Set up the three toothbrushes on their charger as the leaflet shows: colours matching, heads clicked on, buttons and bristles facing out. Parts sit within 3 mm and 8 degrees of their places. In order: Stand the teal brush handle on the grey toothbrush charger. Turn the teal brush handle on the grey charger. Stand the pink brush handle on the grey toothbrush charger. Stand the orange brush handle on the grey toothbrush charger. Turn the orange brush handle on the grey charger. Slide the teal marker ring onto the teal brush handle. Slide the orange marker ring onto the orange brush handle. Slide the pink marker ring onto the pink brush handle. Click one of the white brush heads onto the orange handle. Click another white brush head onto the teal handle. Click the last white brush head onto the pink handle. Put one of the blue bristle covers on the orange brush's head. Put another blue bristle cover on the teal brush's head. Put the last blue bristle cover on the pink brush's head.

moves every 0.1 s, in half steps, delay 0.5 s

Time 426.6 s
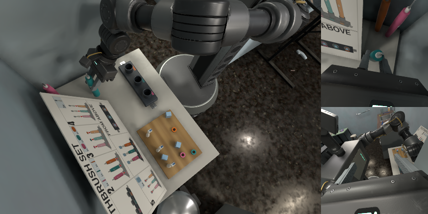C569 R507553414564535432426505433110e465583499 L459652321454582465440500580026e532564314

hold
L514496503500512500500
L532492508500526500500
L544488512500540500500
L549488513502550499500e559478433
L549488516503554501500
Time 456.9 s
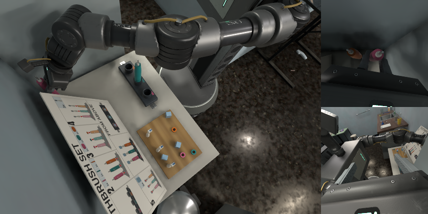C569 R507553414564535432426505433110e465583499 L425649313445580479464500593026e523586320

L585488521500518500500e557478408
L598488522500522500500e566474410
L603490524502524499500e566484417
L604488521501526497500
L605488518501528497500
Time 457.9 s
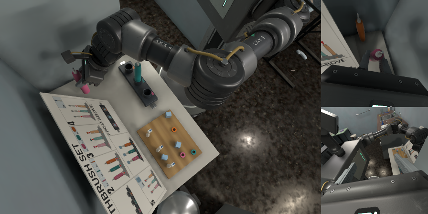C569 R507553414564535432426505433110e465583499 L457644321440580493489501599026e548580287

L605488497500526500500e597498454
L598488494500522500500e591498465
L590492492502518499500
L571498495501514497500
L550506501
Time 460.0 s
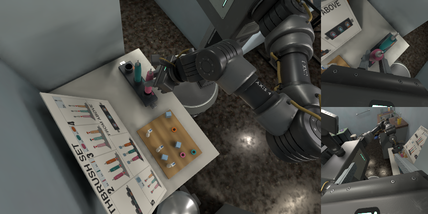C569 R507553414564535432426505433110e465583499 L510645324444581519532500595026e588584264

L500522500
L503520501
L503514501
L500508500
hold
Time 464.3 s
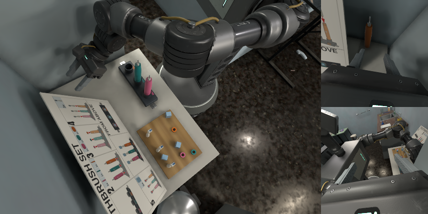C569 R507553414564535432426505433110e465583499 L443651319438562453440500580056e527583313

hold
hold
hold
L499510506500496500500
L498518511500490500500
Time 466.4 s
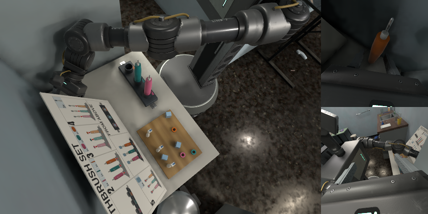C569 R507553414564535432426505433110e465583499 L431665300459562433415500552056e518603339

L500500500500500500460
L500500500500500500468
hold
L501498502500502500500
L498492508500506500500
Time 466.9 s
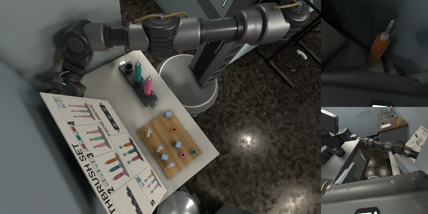C569 R507553414564535432426505433110e465583499 L431665299459562433415500552032e518604340

L498484516500512500500
L500476526500518500500
L502468529500520500500
L508466531500520500500
L511466528500518500500
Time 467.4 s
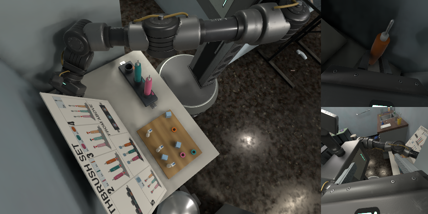C569 R507553414564535432426505433110e465583499 L431664300458562434416500554026e518602338

L511470521500514500500e510460472
L509478513500508500500e509472485
L506488506
hold
hold
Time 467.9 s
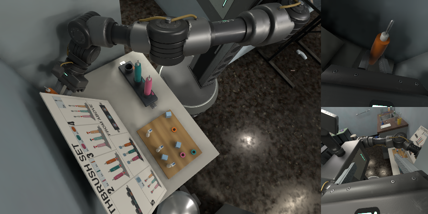C569 R507553414564535432426505433110e465583499 L432657308447561442426500568026e521591324

hold
L501498502500502500500
hold
hold
hold
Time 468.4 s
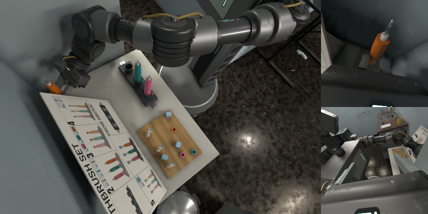C569 R507553414564535432426505433110e465583499 L433654310445561444429500570026e522588322

L513492509500502500500
L530484521500506500500
L551472534500510500500
L569464544500514500500
L577458553500518500500e528442465
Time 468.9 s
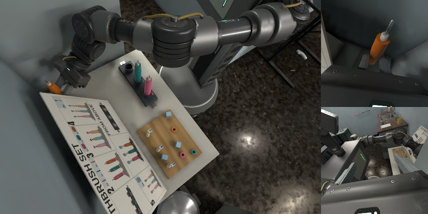C569 R507553414564535432426505433110e465583499 L433654310444562444429500571026e523588322

L579458556500522500500e527418483
L582460557500522500500e527402502
L584462556501522497500e528404510
L586466556501522497500e526410521
L587474558499522498500e522422526
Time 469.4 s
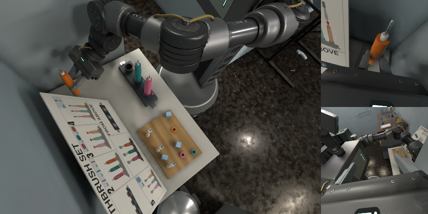C569 R507553414564535432426505433110e465583499 L448646320438561451438500579026e528578313

L588486560499522498500e517430541
L587496561502522499500e509444551
L583514558502520499500e495458573
L573530550499516498500e479476597
L553538537499512498500e471504592
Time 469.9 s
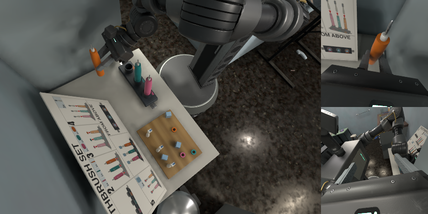C569 R507553414564535432426505433110e465583499 L471636336428561466457500590026e535554316

L532542527
L514542517500502500500
L503536512
L501518509
L499504503
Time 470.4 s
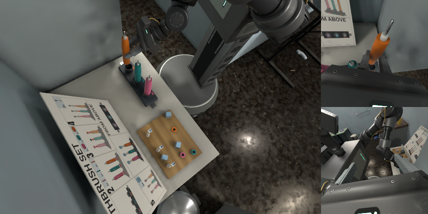C569 R507553414564535432426505433110e465583499 L491641350424561479473500596026e532545336

hold
hold
hold
hold
hold
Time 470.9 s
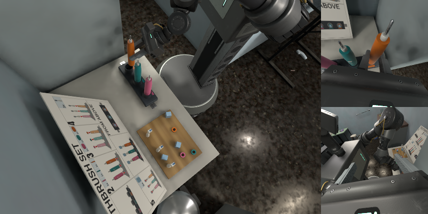C569 R507553414564535432426505433110e465583499 L493648353424561479474500597026e527551346

L492504498
L482508495
L486512493
L494514494
L500516500
L501516502
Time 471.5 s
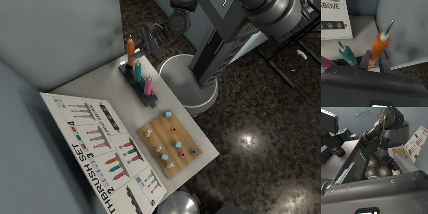C569 R507553414564535432426505433110e465583499 L492649353424561479474500597026e527552345

L501520502
L500524500
L500526500
L500522500
L502518499
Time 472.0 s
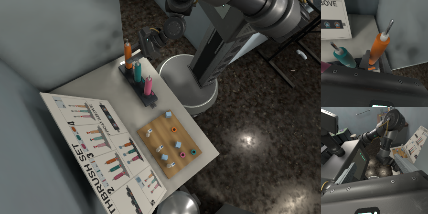C569 R507553414564535432426505433110e465583499 L490653352424561479474500597026e525556342

L502514499
L501508502
hold
L500502500
hold
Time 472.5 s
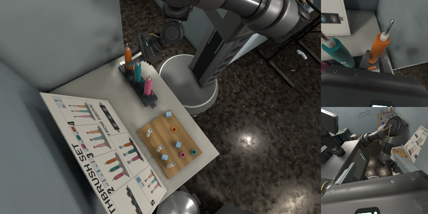C569 R507553414564535432426505433110e465583499 L490659352424561479474500597026e522563344

L500502500502500499518
hold
hold
hold
L502498499499498498500
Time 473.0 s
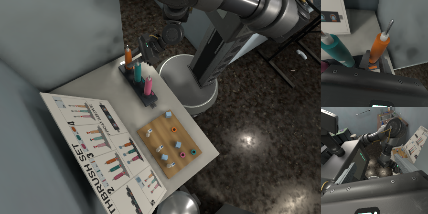C569 R507553414564535432426505433110e465583499 L490660352424561479474500597026e522564344

L501492497502492492500
L499486498505486482500
L501482497508484476500
L502480499510482475500
L502480499511480474500e528460465
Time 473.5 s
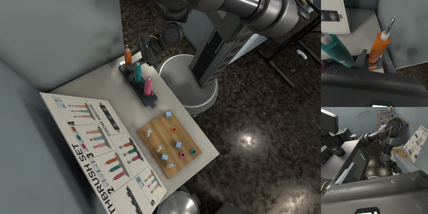C569 R507553414564535432426505433110e465583499 L490660352424562479473500596044e522564343

L500480500513480472500
L500480500514480474500
L502482499514478474500
L502484499517478475500
L500484500518480476500
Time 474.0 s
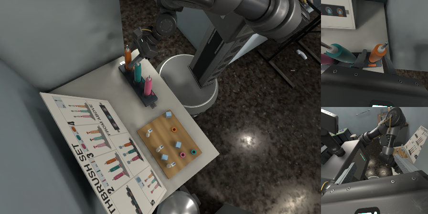C569 R507553414564535432426505433110e465583499 L490656351443578473458500591044e529554332

L501488502515482479500
L503492501512484482500
L502496499508492490500
hold
L500500500
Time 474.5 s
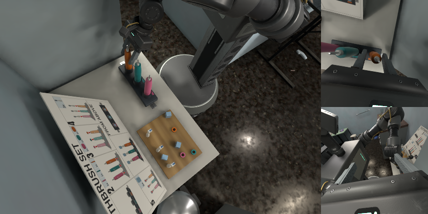C569 R507553414564535432426505433110e465583499 L490651351468592477441500581044e534549324

hold
hold
hold
hold
L502500499500500500460
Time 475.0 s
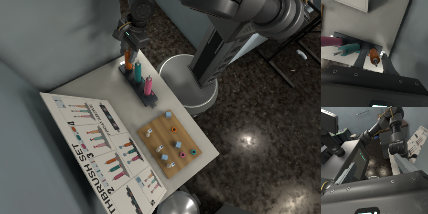C569 R507553414564535432426505433110e465583499 L490650351478596481435500576044e534550322

L500500500500500500460
L500500500500500500461
hold
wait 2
L500500500500504500500
L500498500500514500500
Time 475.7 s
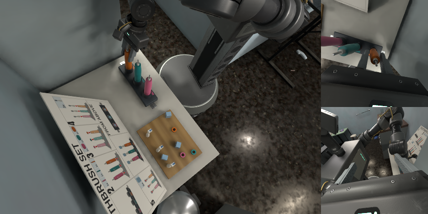C569 R507553414564535432426505433110e465583499 L490650351478596481435500576027e534550322

L500498500500530500500
L498496501500544500500
L498496501500556500500e520494468
L499498503501564502500
L500498504501564502500
L500500504500560500500
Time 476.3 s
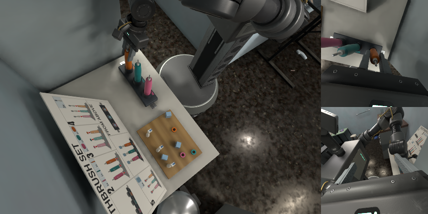C569 R507553414564535432426505433110e465583499 L490650352477596483442500581026e535550320

L499500503500550500500
L500498500500536500500e512500482
L500498500500520500500
L500498500500508500500
hold
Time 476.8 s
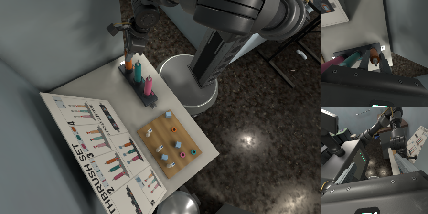C569 R507553414564535432426505433110e465583499 L490649352471596498493500600026e541550310

L500500500
hold
hold
hold
L501500502
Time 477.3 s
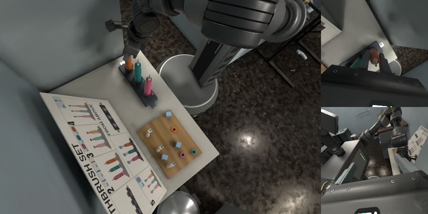C569 R507553414564535432426505433110e465583499 L490649352471596505517500598026e542550307

L500502500500500500519
L500502500
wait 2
L504498500
L515490497
L528478496
L541468497501498502500
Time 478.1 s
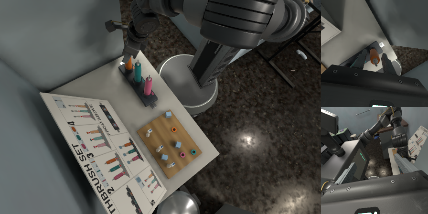C569 R507553414564535432426505433110e465583499 L490650352471596505517500599045e542551308

L548458497502496506500
L553446501502492511500
L553440497503488515526e557448489
L536446479503486519500
L518460455501486521535
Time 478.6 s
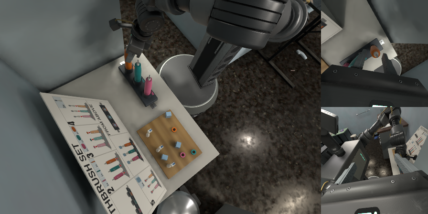C569 R507553414564535432426505433110e465583499 L495645352470595505516500599045e546547305

L501482435500486519500
L490502426502488518500
L493514438501490513500
L500518455499492510500
L500512478
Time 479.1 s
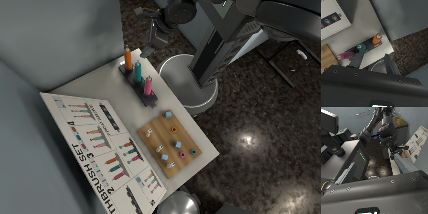C569 R507553414564535431426505433110e465583499 L506631347455589502506500600072e562537299

hold
hold
hold
hold
hold
